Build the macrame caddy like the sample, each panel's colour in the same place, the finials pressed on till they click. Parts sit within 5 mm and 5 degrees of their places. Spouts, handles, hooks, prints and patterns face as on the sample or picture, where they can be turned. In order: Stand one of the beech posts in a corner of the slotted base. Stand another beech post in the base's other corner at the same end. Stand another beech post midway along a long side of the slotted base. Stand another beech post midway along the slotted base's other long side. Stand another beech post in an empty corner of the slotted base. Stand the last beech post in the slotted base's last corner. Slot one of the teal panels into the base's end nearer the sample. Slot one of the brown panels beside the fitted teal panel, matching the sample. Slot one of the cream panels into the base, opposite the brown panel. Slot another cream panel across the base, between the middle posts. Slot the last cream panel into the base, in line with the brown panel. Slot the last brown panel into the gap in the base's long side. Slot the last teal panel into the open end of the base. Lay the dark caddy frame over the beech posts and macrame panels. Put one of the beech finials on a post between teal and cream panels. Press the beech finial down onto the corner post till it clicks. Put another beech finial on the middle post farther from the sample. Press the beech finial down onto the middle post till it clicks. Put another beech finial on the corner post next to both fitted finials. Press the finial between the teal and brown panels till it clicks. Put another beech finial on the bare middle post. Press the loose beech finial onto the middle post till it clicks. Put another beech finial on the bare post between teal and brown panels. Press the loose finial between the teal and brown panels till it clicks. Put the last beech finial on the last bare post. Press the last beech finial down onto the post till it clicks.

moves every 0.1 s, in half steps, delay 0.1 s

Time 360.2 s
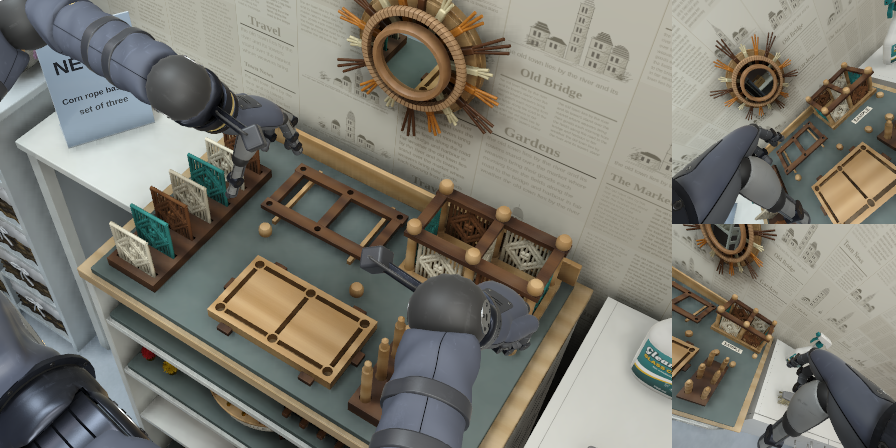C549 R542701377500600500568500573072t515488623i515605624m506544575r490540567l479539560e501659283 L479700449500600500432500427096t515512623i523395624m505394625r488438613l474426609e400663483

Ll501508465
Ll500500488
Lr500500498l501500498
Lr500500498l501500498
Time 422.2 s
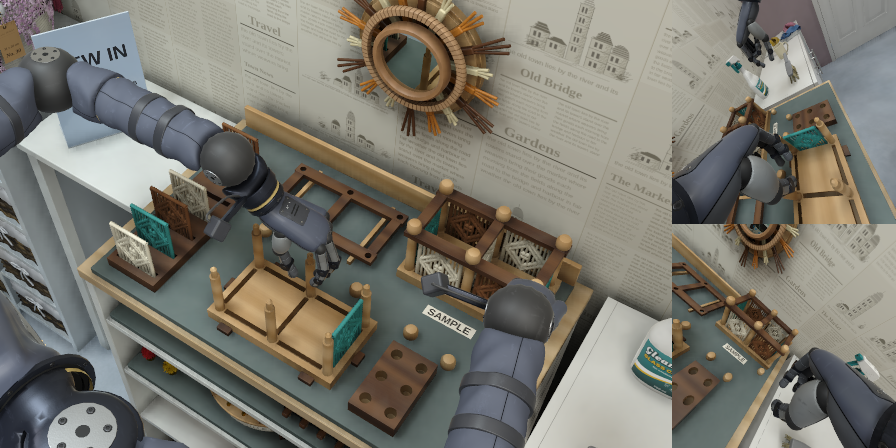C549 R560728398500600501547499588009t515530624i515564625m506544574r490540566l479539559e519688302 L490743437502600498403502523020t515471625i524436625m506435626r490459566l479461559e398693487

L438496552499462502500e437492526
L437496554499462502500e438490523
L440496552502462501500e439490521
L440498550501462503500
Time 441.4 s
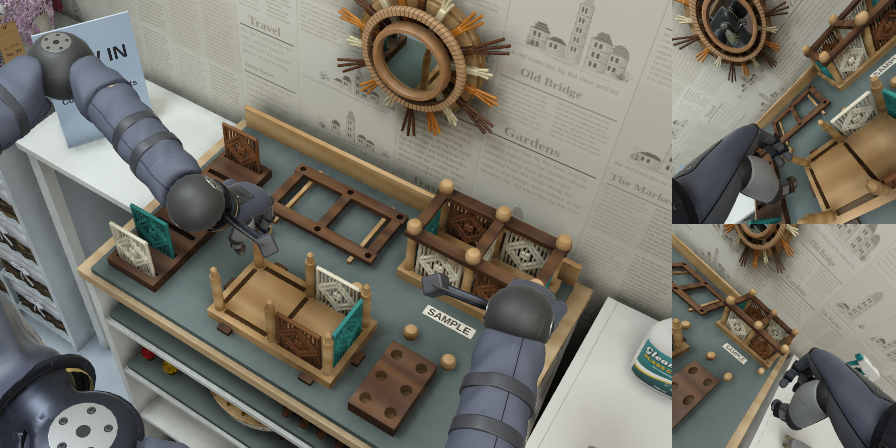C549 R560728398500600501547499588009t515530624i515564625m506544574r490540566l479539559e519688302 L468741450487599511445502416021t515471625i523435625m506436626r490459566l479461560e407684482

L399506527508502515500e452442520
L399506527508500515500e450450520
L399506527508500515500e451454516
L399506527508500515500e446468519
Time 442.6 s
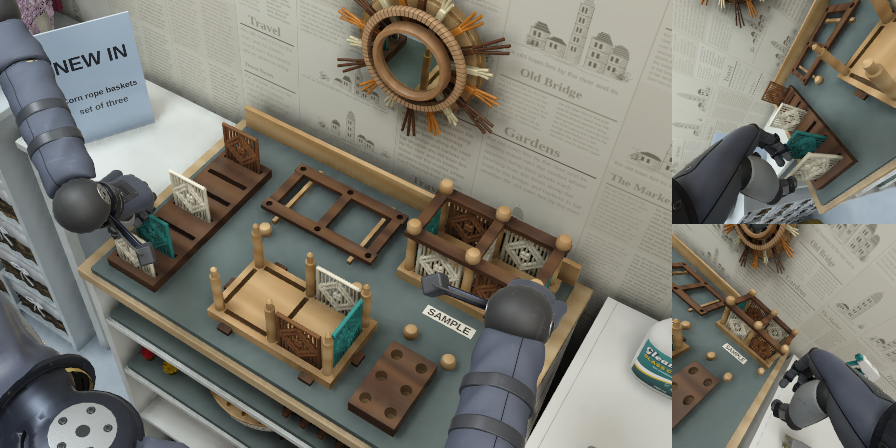C549 R560728398500600501547499588009t515530624i515564625m506544574r490540566l479539559e519688302 L421748462466591523444500417021t515471625i523435625m506436626r490459566l479461560e382670492

L500500500
hold
hold
L500508500
L502516501500502500500
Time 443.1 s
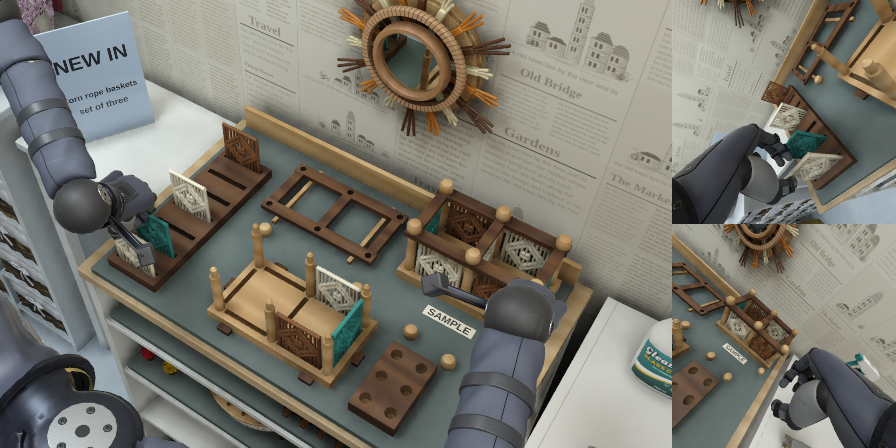C549 R560728398500600501547499588009t515530624i515564625m506544574r490540566l479539559e519688302 L421748462466591523444500417021t515471625i523435625m506436626r490459566l479461560e382670492

L501524503
L499526502t500494500i500504500m500505500
L498522499t500493500i500505500m500506500
L501514498t500493500i500505500m500506500
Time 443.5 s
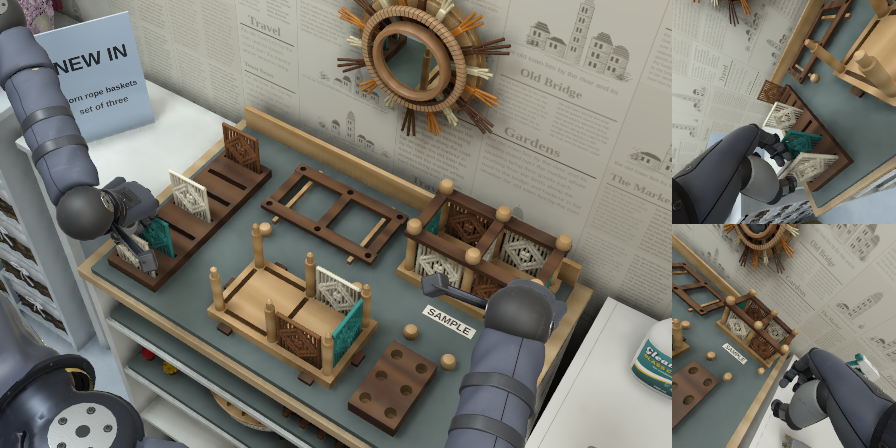C549 R560728398500600501547499588009t515530624i515564625m506544574r490540566l479539559e519688302 L421751463466591523443500418021t515471625i523435625m506436626r490459566l479461560e383673492

L500506500t500494500i500506500m500506500
Lt500494500i500505500m500506500
Lt500498500i500506500m500504500
Lt500497499i500503500m500502499
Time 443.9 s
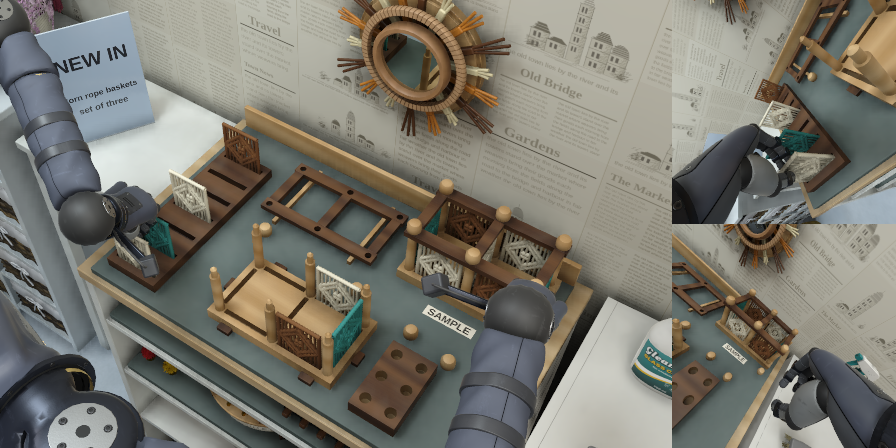C549 R560728398500600501547499588009t515530624i515564625m506544574r490540566l479539559e519688302 L421754463466591523443500418006t515464625i524443626m506443626r490459566l479461560e384675492

Lt501490497i500503499m500504498r500500499l500500499
Lt502484495i499504498m499506497r500500497l500500497
L498488499t502482494i499506497m499508496
L500474500r500500497
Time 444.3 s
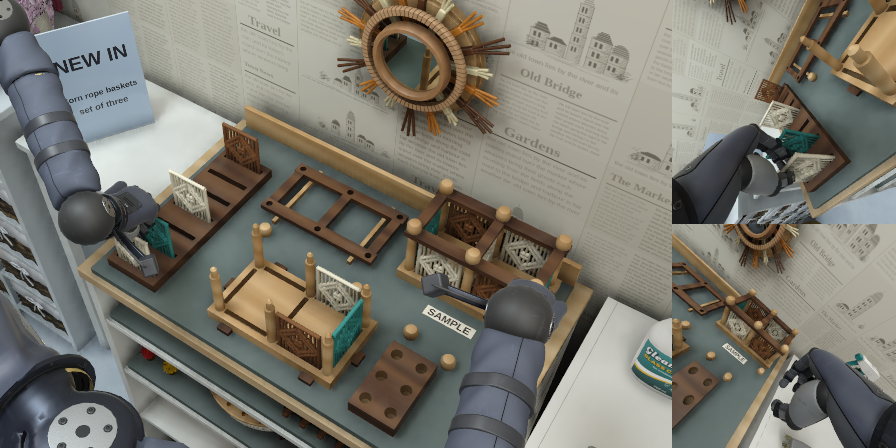C549 R560728398500600501547499588009t515530624i515564625m506544574r490540566l479539559e519688302 L421754463466591523443500418004t515463625i524444626m507444626r490459565l479461559e383675492

L503454497501502498500i498507497r500500497l501499498e490464497
L510436495500506500500l501499498e487450494
L519418491500514500500r500500497l501499498e479438493
L527406488500522500500r500500497l500500498
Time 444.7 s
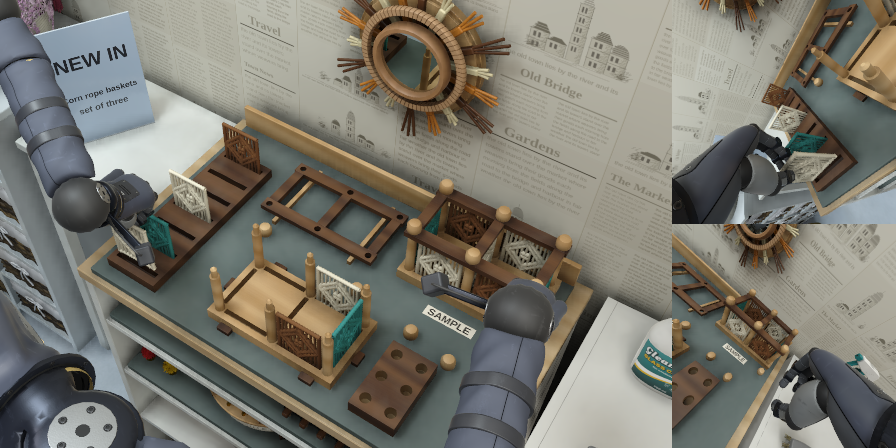C549 R560728398500600501547499588009t515530624i515564625m506544574r490540566l479539559e519688302 L422745462467591524442500419003t515462625i524444625m506444626r490459562l479460556e381668491

L535404484500528500500
L539414483500532500500r500499497l500500498
L544438480501534498500
L546462481501536498500
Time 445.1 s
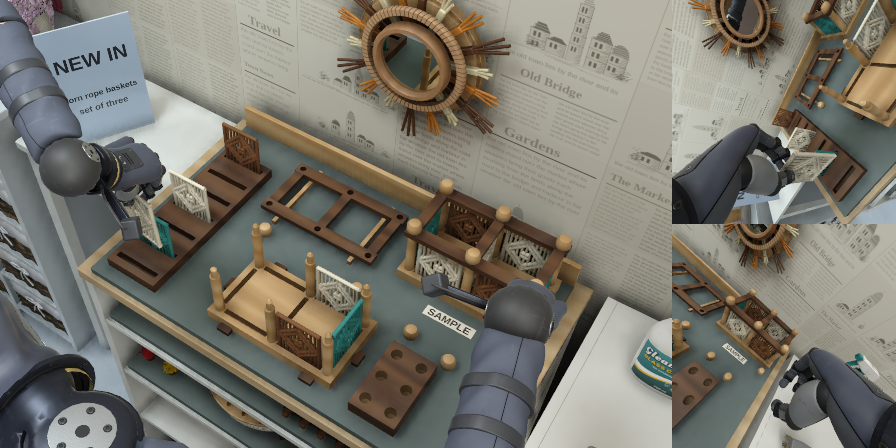C549 R560728398500600501547499588009t515530624i515564625m506544574r490540566l479539559e519688302 L429726459473591530427500432003t515462625i523443625m506444626r490459559l479460553e377656489

L546482481500536500500t501485495r499499498l500499498e504488495
L546494481501536498500e508496496
L546500479501536498500e511504499
L546502479501538498500e508508502
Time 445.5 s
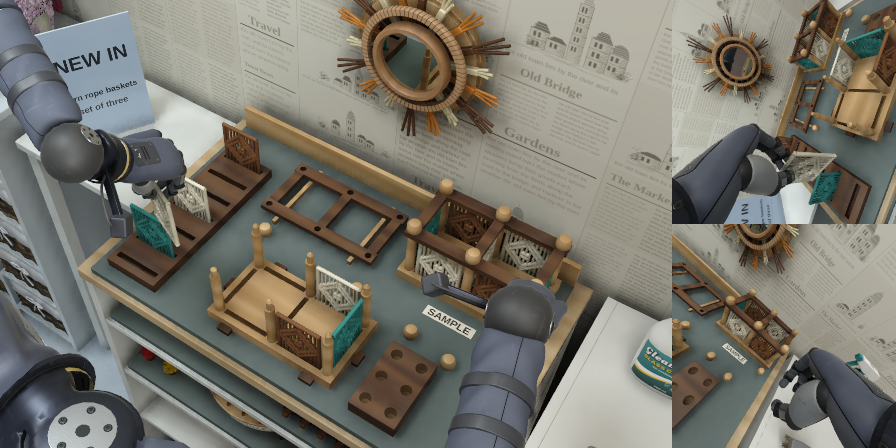C549 R560728398500600501547499588009t515530624i515564625m506544574r490540566l479539559e519688302 L440720456482591536412501453003t515462625i523444625m506444626r490458556l478459551e377653487

L546500481501538498500
L546500481498536499500
L544500480498536499500
L546500481501536498500
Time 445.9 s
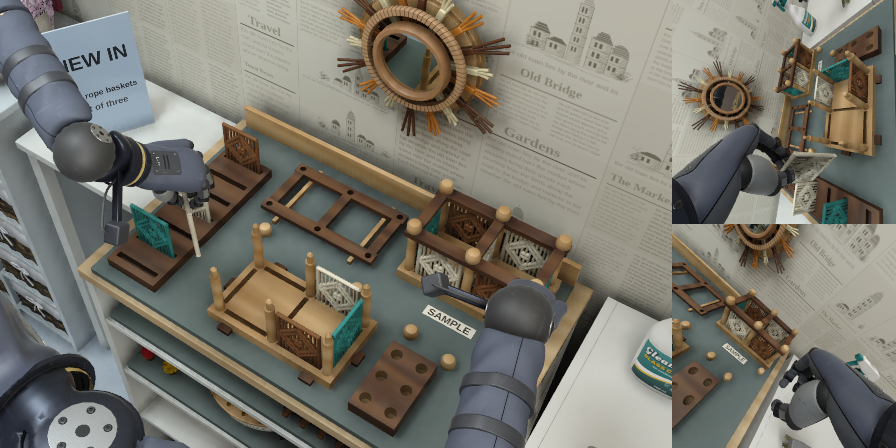C549 R560728398500600501547499588009t515530624i515564625m506544574r490540566l479539559e519687302 L450720452493591540402501479003t515462625i523444625m506444626r490458556l478458551e379655488

L546500481501538498500
L546500481499538497500
L545500483499536497500e504508501
L545500483501536498500
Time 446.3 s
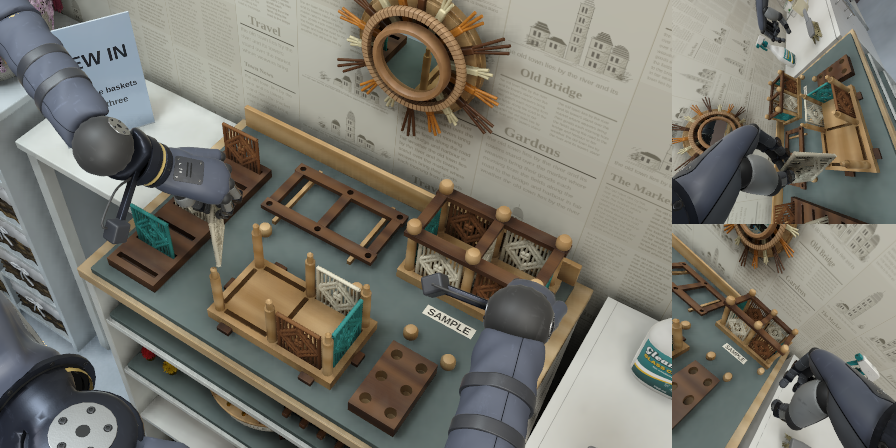C549 R560728398500600501547499588009t515530624i515564625m506544574r490540566l479539559e519687302 L459721448503591541400502503003t515462625i523444625m506444626r490458556l478458551e381657488

L546500481501536498500
L546506481499536497500
L544520480498536499500
L543536482500536500500
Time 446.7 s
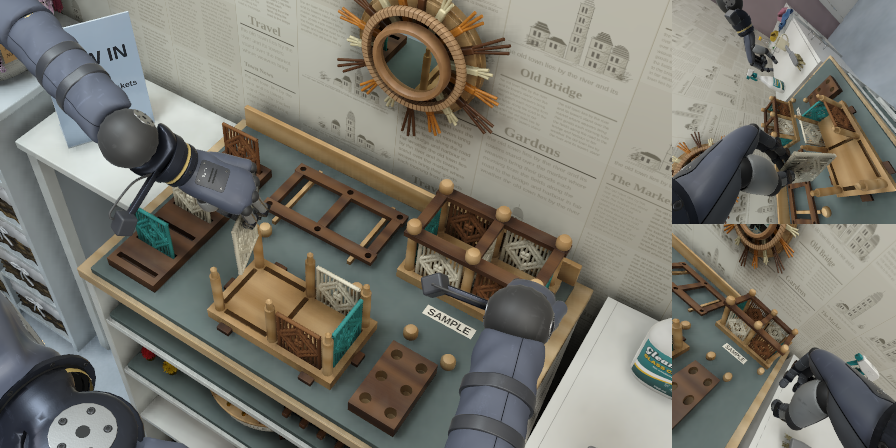C549 R560728398500600501547499588009t515530624i515564625m506544574r490540566l479539559e519688302 L471721444516591538405503533003t515462625i523444625m506444626r490458556l478458551e384659488

L540562485501532498500
L533584487501528498500e530552503
L521592492498518499500e527556502
L512586495498510499500
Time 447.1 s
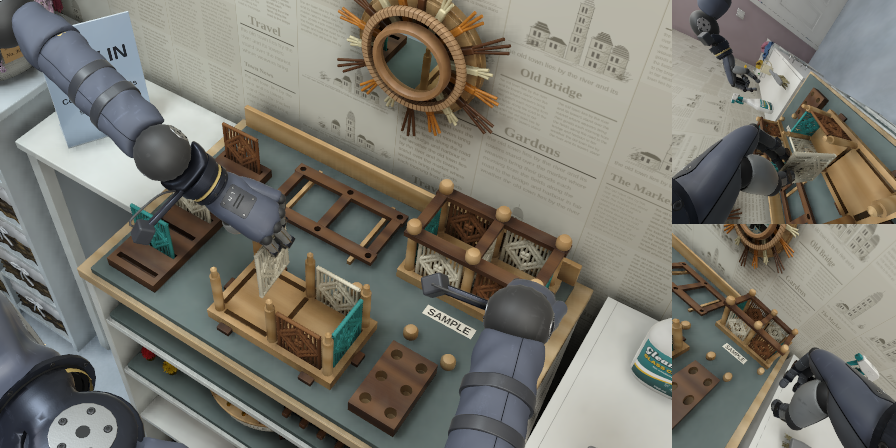C549 R560728398501600501547499588009t515530624i515564625m506544574r490540566l479539559e519688302 L480733440524591533416503554003t515462625i523444625m506444626r490458556l478458551e390668489

L503564499
L500538500
L498516499
hold
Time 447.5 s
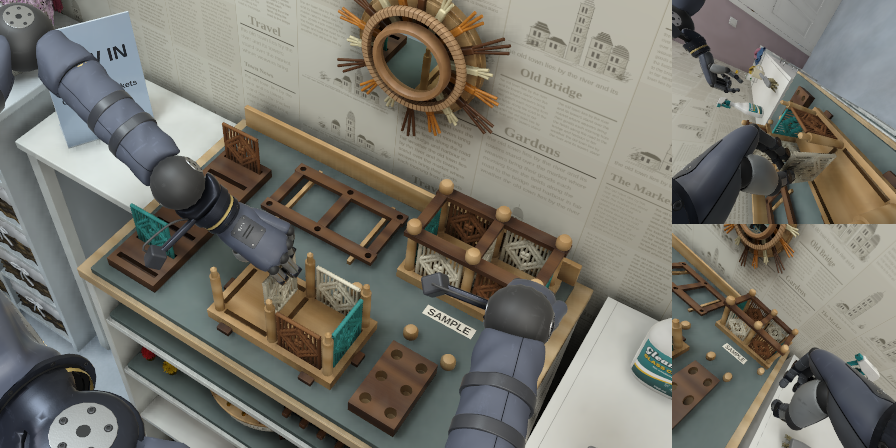C549 R560728398500600501547499588009t515530624i515564625m506544574r490540566l479539559e519688302 L482747440526591531418503558003t515462625i523444625m506444626r490458556l478458551e393678489

hold
hold
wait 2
L506500495506504502500
L511502491509506505500
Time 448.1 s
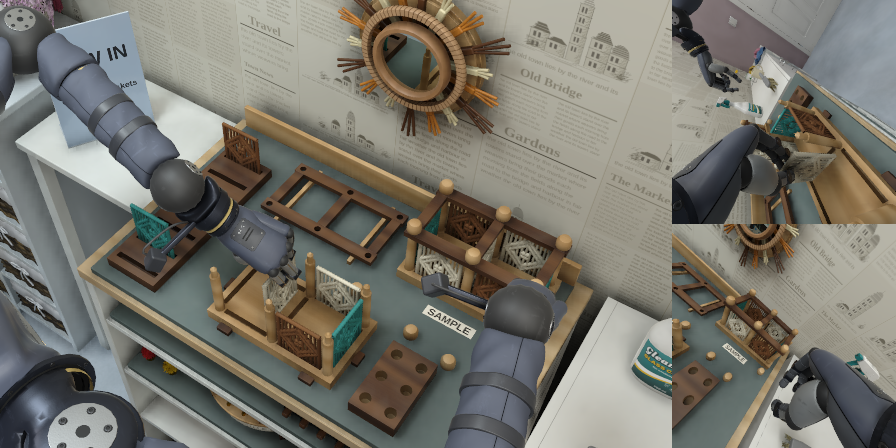C549 R560728398500600501547499588009t515530624i515564625m506544574r490540566l479539559e519688302 L482748440526591531418503558003t515462625i523444625m506444626r490458556l478458551e393678489

L514502490
L514500490
L513500492
L511502491
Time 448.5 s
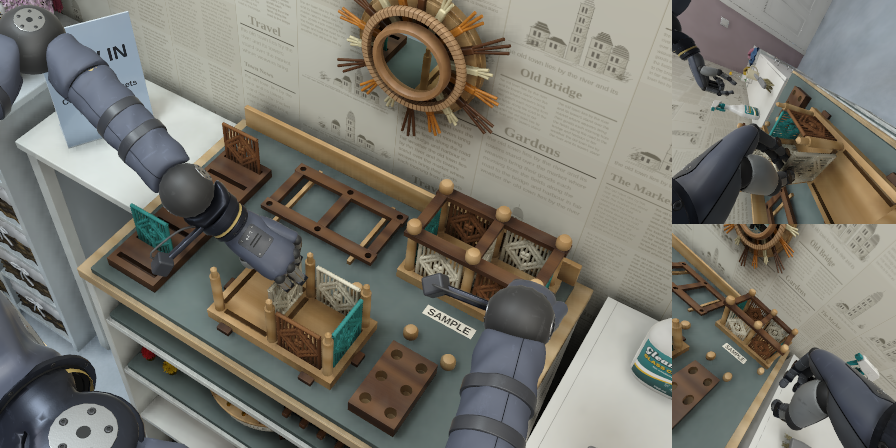C549 R560728398500600501547499588009t515530624i515564625m506544574r490540566l479539559e519688302 L484748438525591534420499560003t515462625i523444625m506444626r490458556l478458551e397677487

L506504494
L503506499
L500508500t500485495r500499500
L500510500
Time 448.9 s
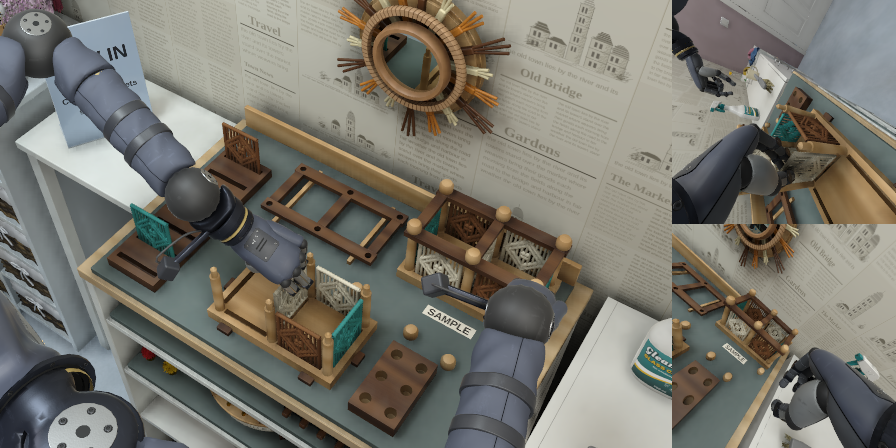C549 R560728398500600501547499588009t515530624i515564625m506544574r490540566l479539559e519688302 L486749437525591534420499560003t515462625i523444625m506444626r490458556l478458551e399678486

L499512502
L500514500
L498516499
L498516499
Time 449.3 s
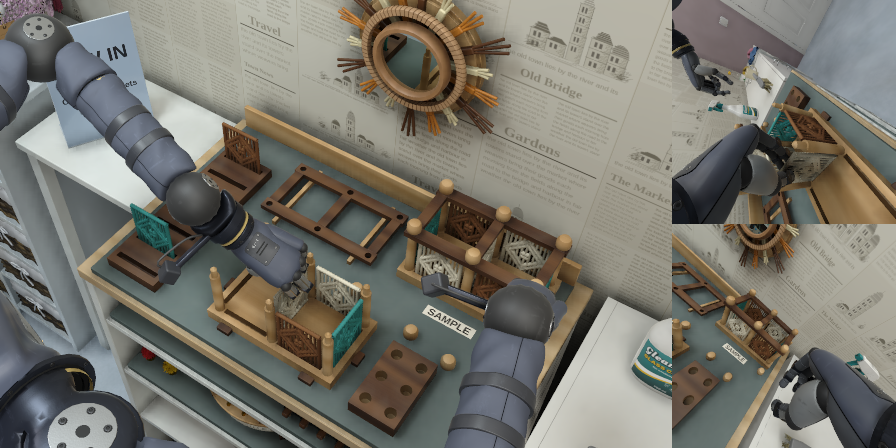C549 R560728398500600501547499588009t515530624i515564625m506544574r490540566l479539559e519688302 L486752437525591534420499560003t514462625i523444625m506444626r490457556l478458551e400680486

hold
L500502500
hold
hold
hold
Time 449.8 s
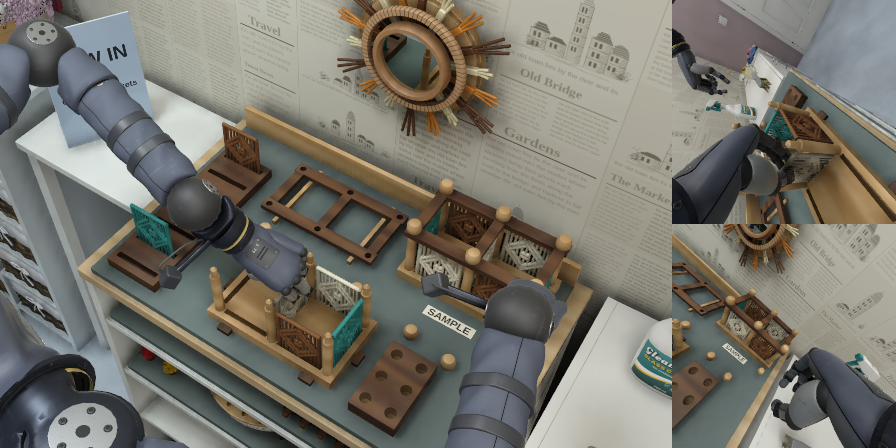C549 R560728398500600501547499588009t515530624i515564625m506544574r490540566l479539559e519688302 L486754437525591534420499560003t514462625i523444625m506444626r490457556l478458551e400682486

L500502500t500492498i500503499m500504498
Lt501500500i500501500m500501500
Lt500501500i500498500m500498500
Lt500502500i500497500m500497500
Lt500503500i500496500m500496500
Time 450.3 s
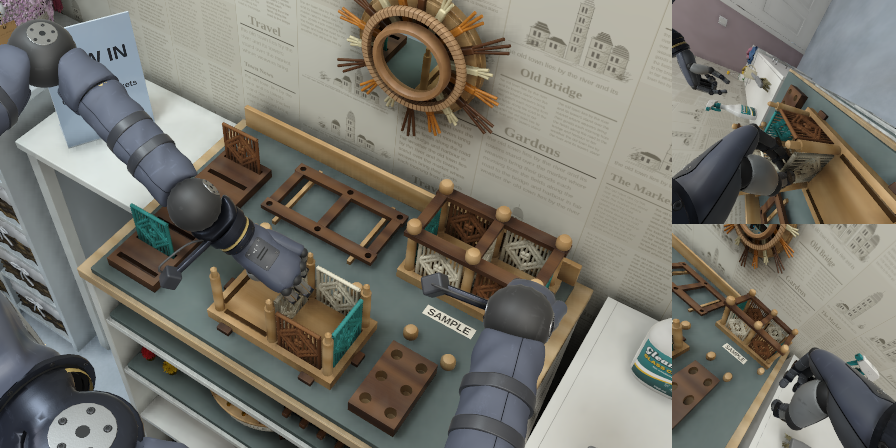C549 R560728398500600501547499588009t515530624i515564625m506544574r490540566l479539559e519688302 L486754437525591534420499560006t515464625i524443626m506443626r490457556l478458551e400682486

L500498500t500508499i500492500m500493499r500501502l500501501
L498488499i500495500r500503503l500502505
L498472499t500504499r500502506l501502505e498472499
L499454502r500501504l501502504e494458500
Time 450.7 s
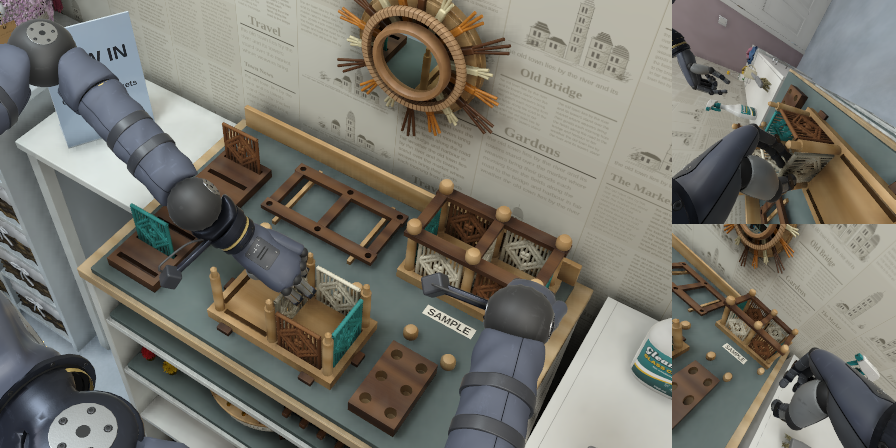C549 R560728398500600501547499588009t515530624i515564625m506544574r490540566l479539559e519688302 L486753437525591534420499560018t514470625i524436626m506437625r490459558l478460552e400681486

L496440505498496499500l501500504e487452500
L485444520496484499500r500500502l500500504
L474456536492474500500r500500502
L468478542490468499500r500500502
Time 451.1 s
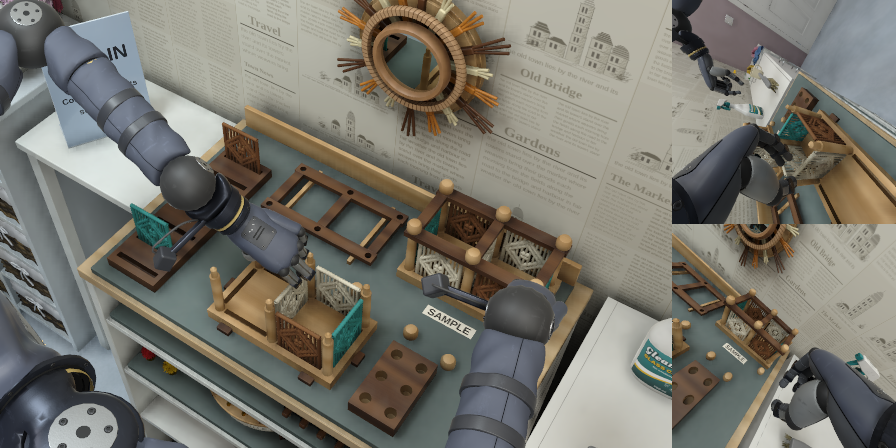C549 R560728398500600501547499588009t515530624i515564625m506544574r490540566l479539559e519688302 L485743438524591534417501556020t514471624i524436626m506435625r490460562l479461558e397673487

L467494544488464498500r500500502
L467502544490464499500r500500502
L469502547490464499500r500500502
L467504546490464499500
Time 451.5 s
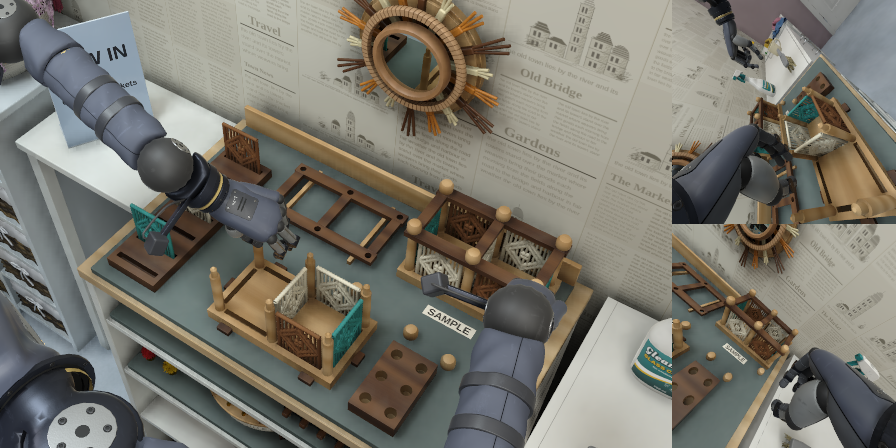C549 R560728398500600501547499588009t515530624i515564625m506544574r490540566l479539559e519688302 L477740447516593532406505533020t514471624i524436626m506435625r490460565l478461560e387675491

L465504546490464499500e460508513
L467502546490464499500
L467502544490464499500
L467502544490464499500
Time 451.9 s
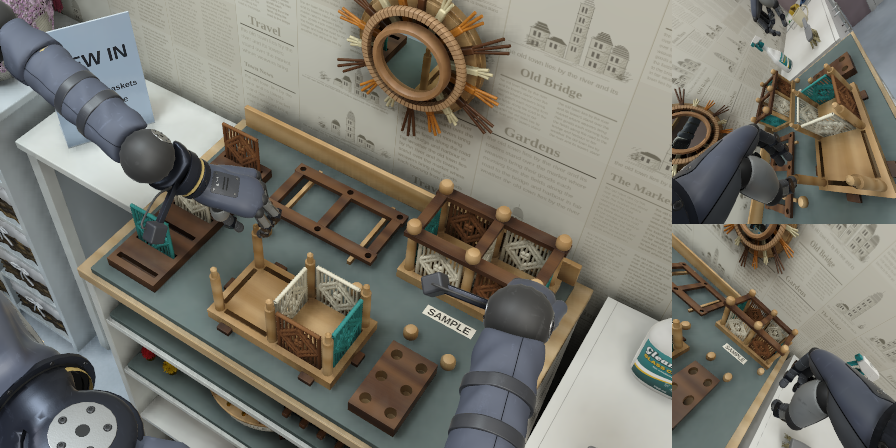C549 R560728398500600501547499588009t515530624i515564625m506544574r490540566l479539559e519687302 L470740457510596528401508507020t514471624i524436626m506435625r490460566l478461560e378677494

L467502544490464499500
L467502546490466499500
L467502546490466497500e461506504
L467502546490464497500e461502504
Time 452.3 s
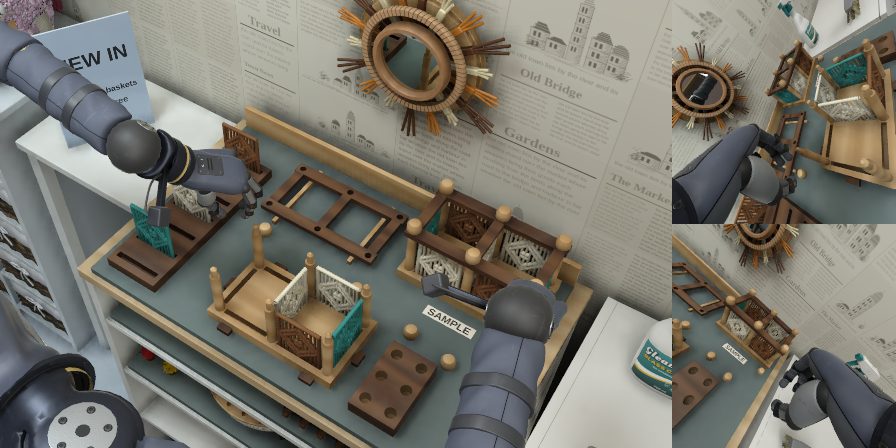C549 R560728398500600501547499588009t515530624i515564625m506544574r490540566l479539559e519687302 L462741466504598522402509480020t514471624i524436626m506435625r490460566l478461560e370680495

L467502546490464499500e463502503
L465502546490464499500e466502502
L465502546490464499500
L465504546490464499500
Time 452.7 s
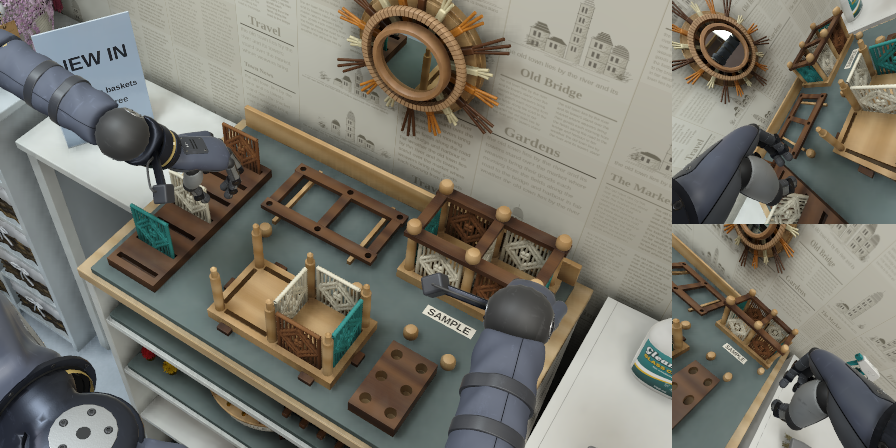C549 R560728398500600501547499588009t515530624i515564625m506544574r490540566l479539559e519688302 L455742476501599515412508454020t514471624i524436626m506435625r490460566l478461560e362681496

L467504546488464498500
L467502546488464498500
L467504546490466499500
L468510542492468500500
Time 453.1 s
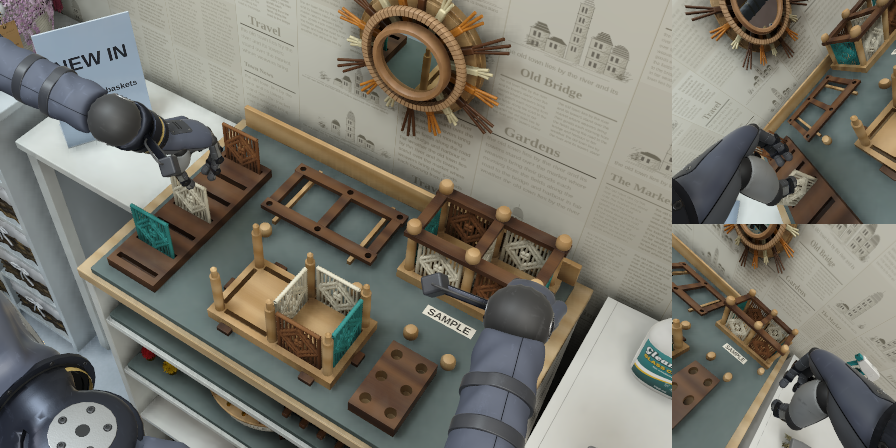C549 R560728398500600501547499588009t515530624i515564625m506544574r490540566l479539559e519687302 L447742485500600507427505432020t514471624i524436626m506435625r490460566l478461560e354683495

L472516537492472500500
L481522526494480500500
L492524512498490499500e498504499
L497516501
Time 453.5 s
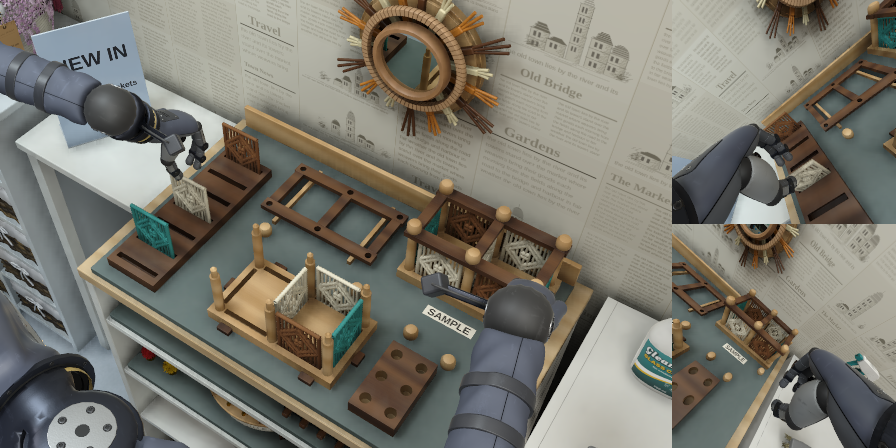C549 R560728398500600501547499588009t515530624i515564625m506544574r490540566l479539559e519687302 L441745493500600500442500418020t514471624i524436626m506435625r490460566l478461560e350685495

L500504500
hold
hold
hold
L501508498
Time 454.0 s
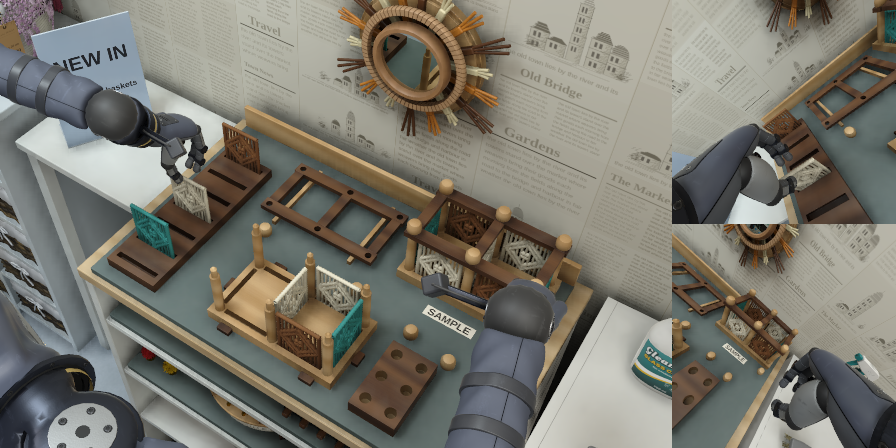C549 R560728398500600501547499588009t515530624i515564625m506544574r490540566l479539559e519688302 L441748493500600501443501418020t514471624i524436626m506435625r490460566l478461560e350685495

L499516497497500501500
L499524497
L500526500t501496500i500505500m500504500
L500522500t501495500m500505500
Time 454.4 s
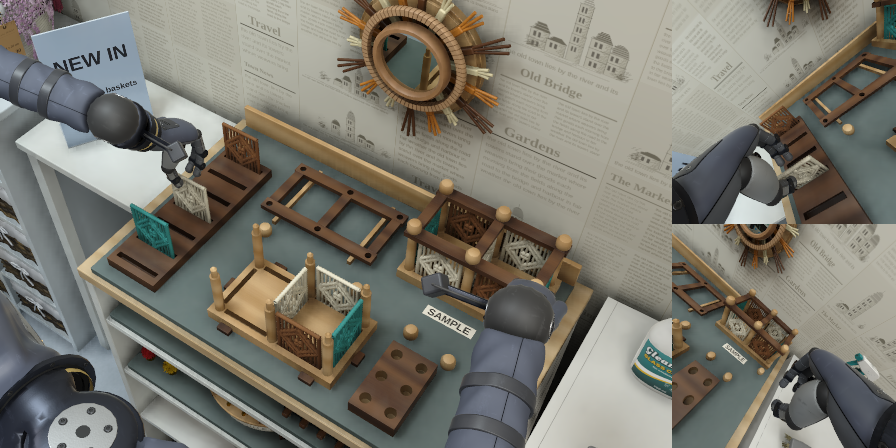C549 R560728398500600501547499588009t515530624i515564625m506544574r490540566l479539559e519688302 L441751493500600500443499418020t514471624i524436626m506435625r490460566l478461560e350686495

L500514500i500506500m500505500
Lt500496500i500506500m500505500
Lt500496500i500506500m500505500
L500500500t500496500i500506500m500505500
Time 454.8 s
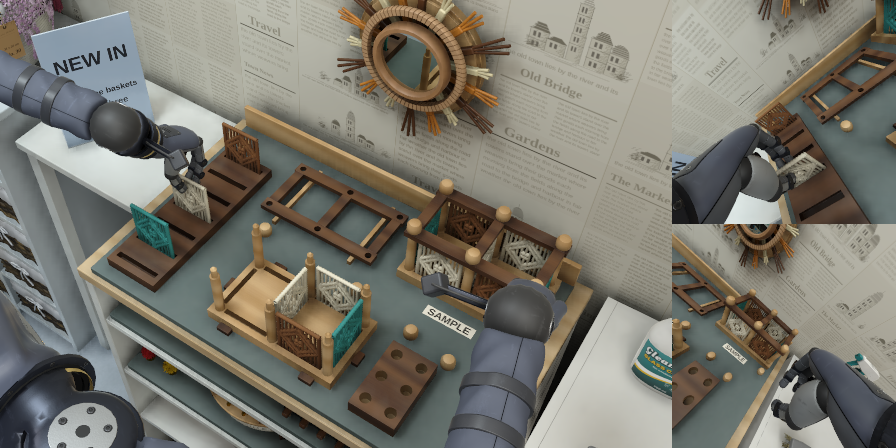C549 R560728398500600501547499588009t515530624i515564625m506544574r490540566l479539559e519688302 L441754493500600500443499418009t515466624i524442626m506441625r490460566l478461560e351688495

Lt500501500i500502500m500505500
Lt500498499i500503499m500501499
L500498500t500493497i499504498m500502498r500500499l501500499
L500488500t501486496i499506498m500503498r500500497l501500497
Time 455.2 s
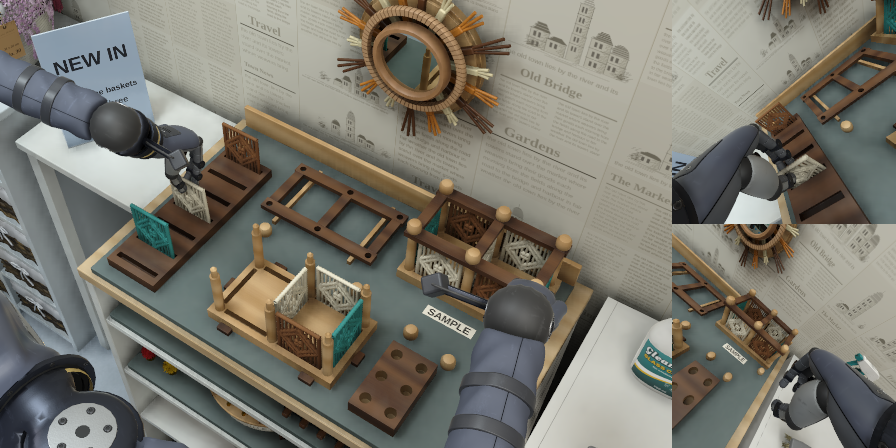C549 R560728398500600501547499588009t515530624i515564625m506544574r490540566l479539559e519688302 L441754493500600500443500418006t515466625i524446626m506445626r490460566l478461560e351688495

L501474498t501485495i498507497m499505497
L507460485r500500497
L517454466t501487496i498508497r500500497l501500497
L532466437e553482504
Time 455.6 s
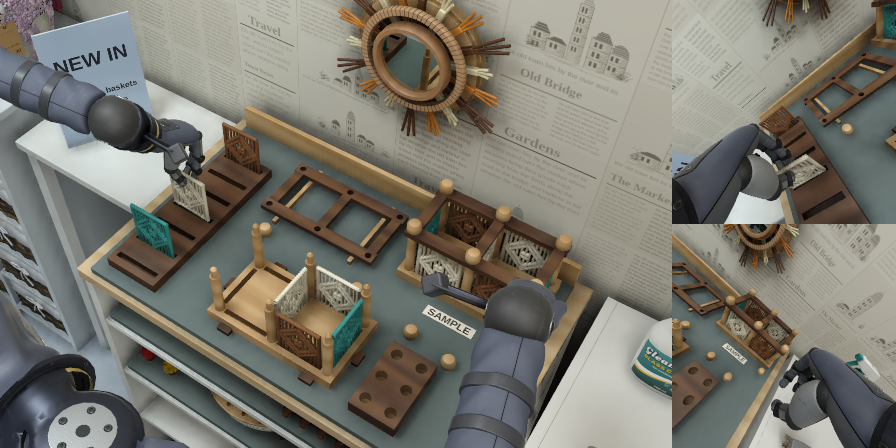C549 R560728398500600501547499588009t515530624i515564625m506544574r490540566l479539559e519688302 L442749492500600500443500418003t515464624i524446626m506445625r490460563l479461557e351686495

L545482416503500499500m500506498r500500497e588488500
L551494403r500499497l500500498e602498496
L554496402e608498490
L550498400500500500500
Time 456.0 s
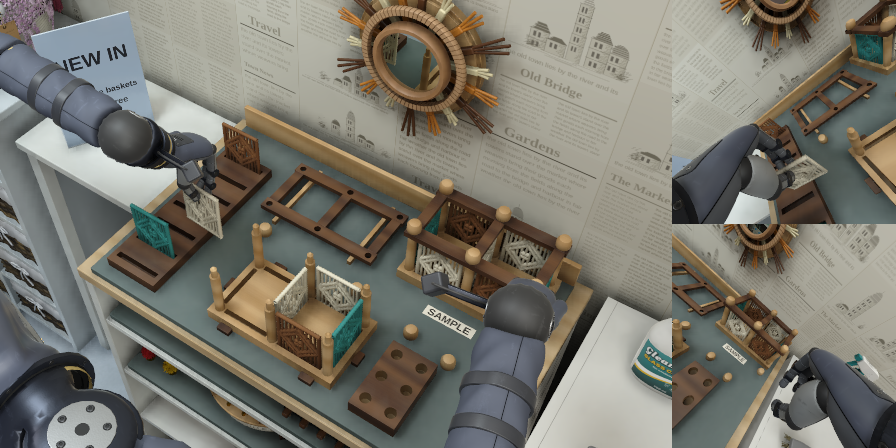C549 R560728398501600501547499588009t515530624i515564625m506544574r490540566l479539559e519687302 L450744476501600501443501418003t515464624i524446626m506445625r490460560l479461554e367683496

L552496401501500498500t502487496r500499498l500499498
L550500400
L551498403501500498500e609504453
L547504410503500499500r499499499l500499499e602504450
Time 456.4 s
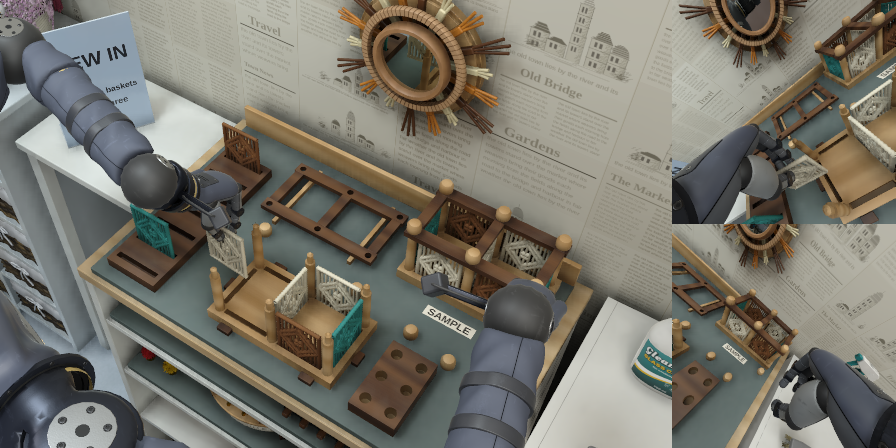C549 R560728398501600501547499588009t515530624i515564625m506544574r490540566l479539559e519687302 L462744455501600501443502418003t515464624i524446626m506445625r490459557l479460552e390685490

L542512421e585508451
L524520449e553516464
L510522476
L502514494
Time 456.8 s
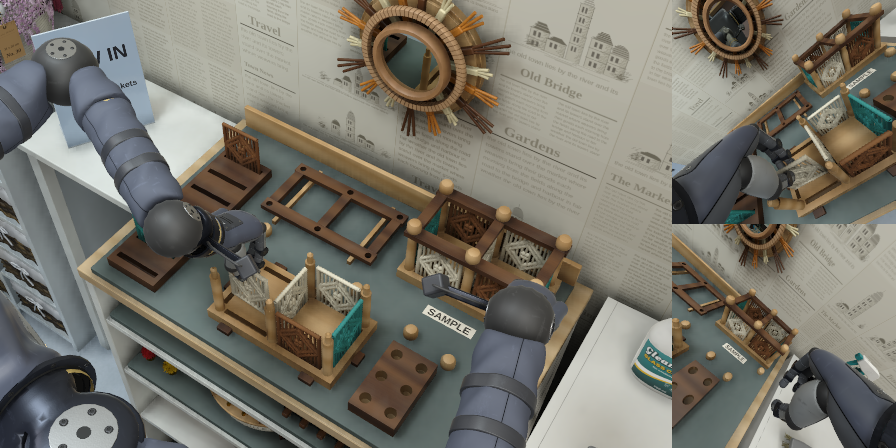C549 R560728397500600501547499588009t515530624i515564625m506544574r490540566l479539559e519688302 L471746439501600503443503418003t515464624i524446626m506445625r490458556l478459551e408687481

hold
L499500502
hold
hold
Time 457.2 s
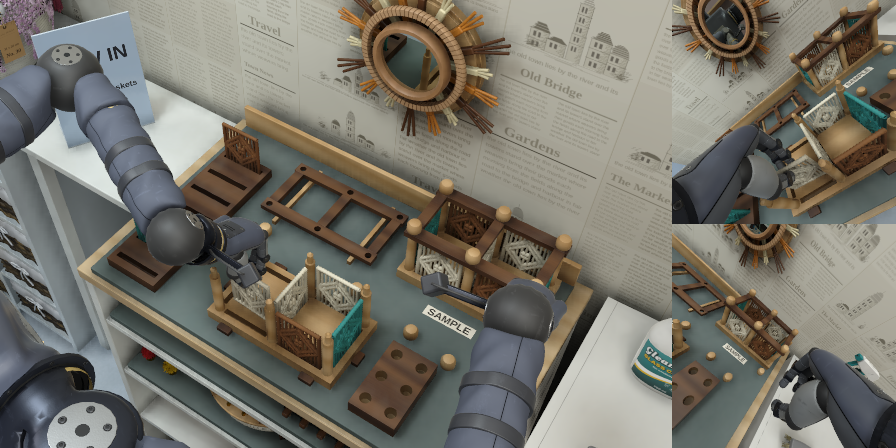C549 R560728398501600501547499588009t515530624i515564625m506544574r490540566l479539559e519688302 L471748438502600503443503418003t515464624i524446626m506445625r490458556l478459551e409688481

hold
hold
hold
L499500497497492501500
L497502495497488501500
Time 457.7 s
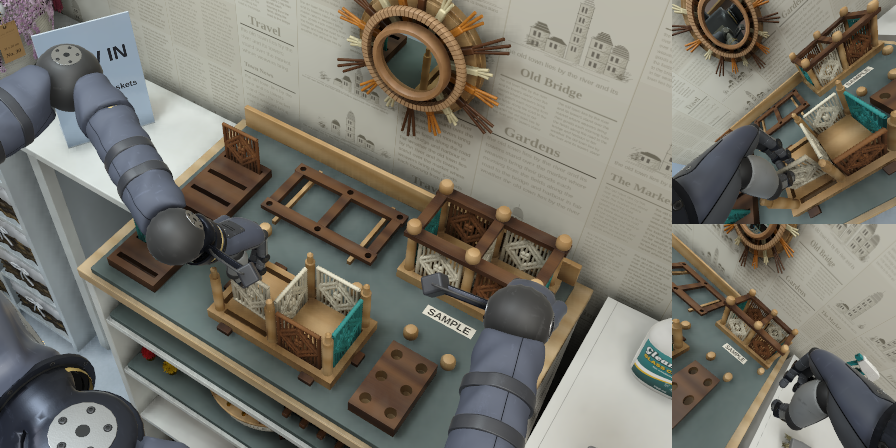C549 R560728398500600501547499588009t515530624i515564625m506544574r490540566l479539559e519688302 L471748438502600502444503417003t515464624i524446626m506445625r490458556l478459551e409688481

L494502492497492501500
L490502486
L488500486
L488502486
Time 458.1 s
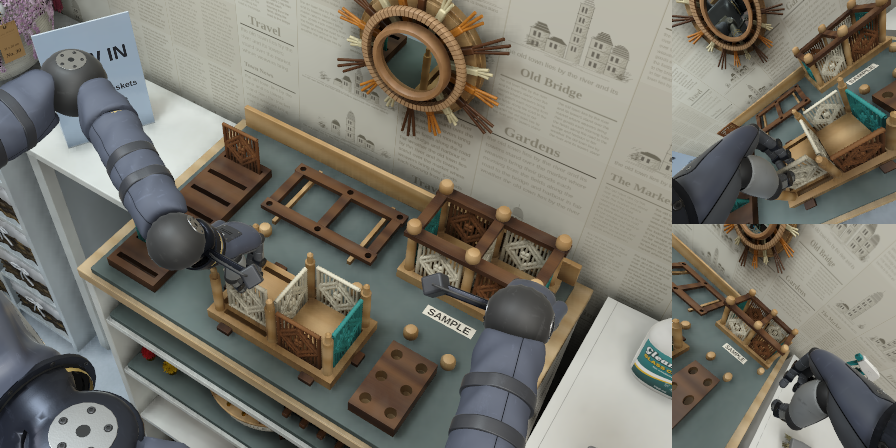C549 R560728398500600501547499588009t515530624i515564625m506544574r490540566l479539559e519688302 L469748436501600501448501415003t515464624i524446626m506445625r490458556l478459551e410690480

L492504491
L497506497
L500508500t503487496m500506497r500499499l500499500
L500510500
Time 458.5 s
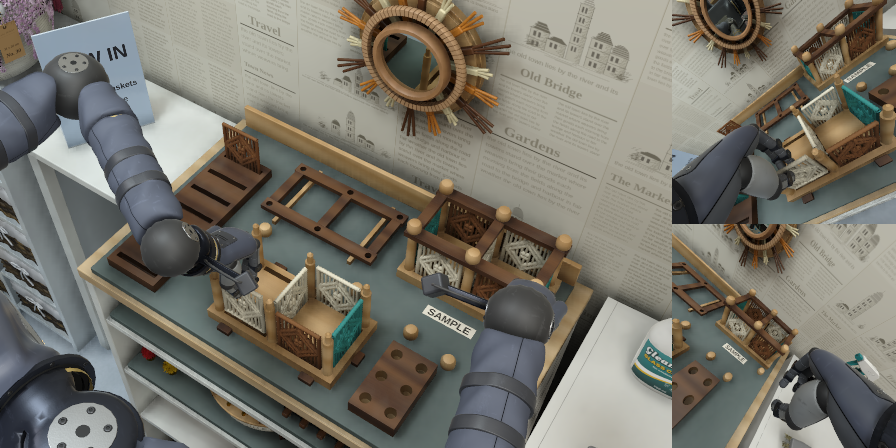C549 R560728398500600501547499588009t515530624i515564625m506544574r490540566l479539559e519688302 L468749434501600501448501415003t515464624i524446626m506445625r490458556l478459551e411691479

L500512500
L500514500
L500516500
L500514500
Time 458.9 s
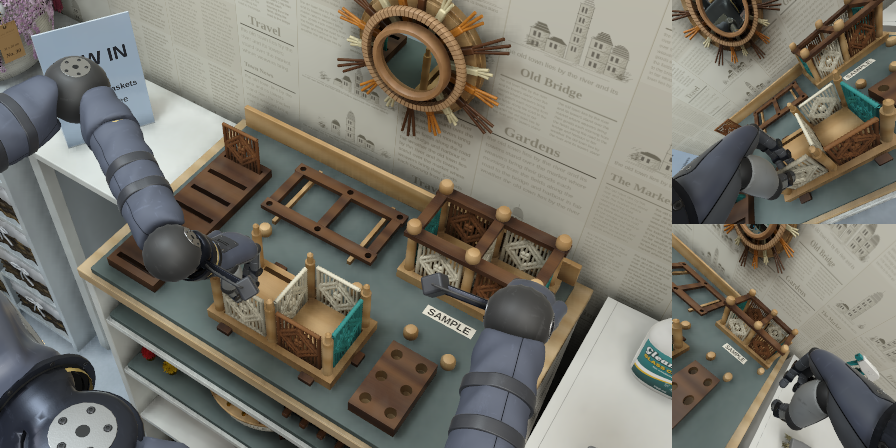C549 R560728398500600501547499588009t515530624i515564625m506544574r490540566l479539559e519688302 L468752434501600501448501415003t515464624i524446626m507445625r490457556l478458551e411692479

L500510500
hold
hold
hold
hold
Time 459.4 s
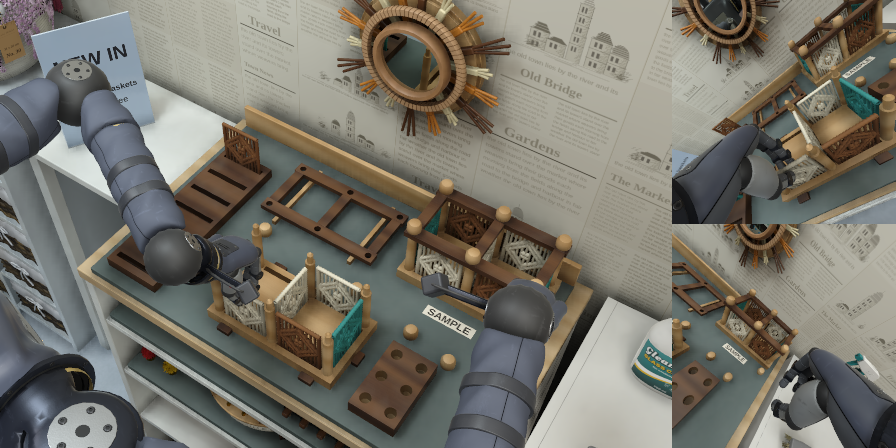C549 R560728398500600501547499588009t515530624i515564625m506544574r490540566l479539559e519688302 L468754434501600501448501415004t515464624i524446626m507445625r490457556l478458551e411693479

Lt501493498i499504498m500503498
L500502500t501500500i500501500m500501500
Lt500502500i500498500m500498500
Lt500503500i500497500m500497500
Lt500503500i500496500m500496500
L500498500t500506500i500491500m500493500r500501502l500501501
L498488499t500504500r500503503l501502505
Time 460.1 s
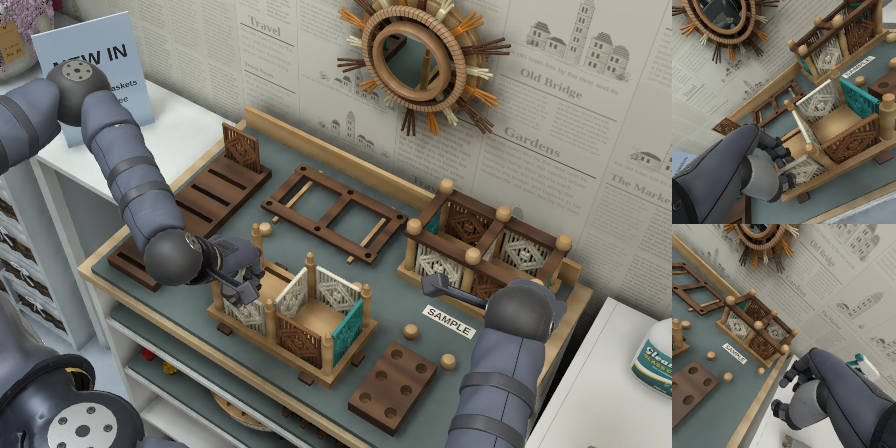C549 R560728398500600501547499588009t515530624i515564625m506544574r490540566l479539559e519688302 L468754434501600501448501415011t515467624i524442626m507441625r490457556l478458551e411694479

L498474499r500502506l500501503e503482499
L499456504r500501504l501502506e499470502
L500442513i499500500e491462510
L497444543r500500502
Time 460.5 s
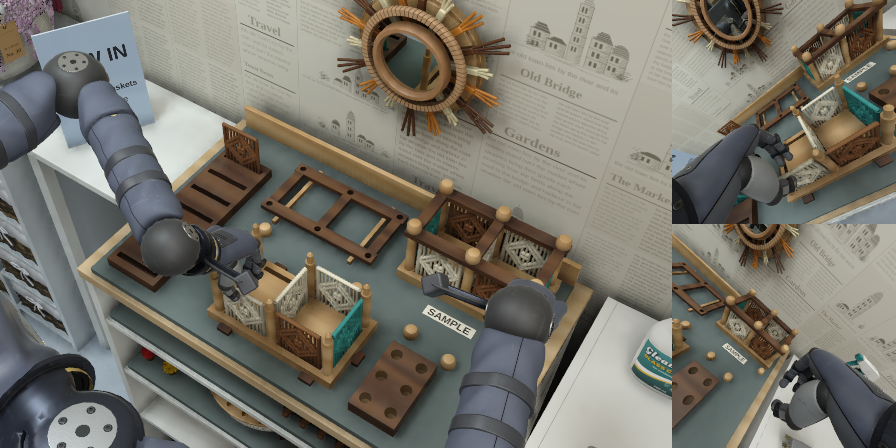C549 R560728398500600501547499588009t515530624i515564625m506544574r490540566l479539559e519687302 L468747435501600501448501415020t515471624i524435626m507436625r490460561l478460556e411690479

L495456576r500500502l501500502
L492476598500502500500r500500502
L492494606r500500502
L493504609500502500500r500500502l500500501e419494537
